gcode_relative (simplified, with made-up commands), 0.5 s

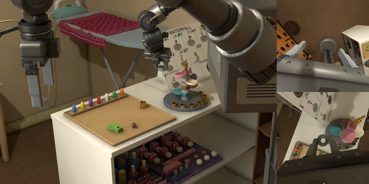R 265 -740 961, -17 -53 -83, -95 32 -1, 36. L 548 285 1301, 0 0 -100, 0 -100 0, 110. Camera 310 1188 1688, 3 -91 -40, -100 -2 -3

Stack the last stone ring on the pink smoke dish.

T1 G91 G1 X-38.3 Y3.7 Z28.7 A0.0 B-0.2 C-4.0 S26.3
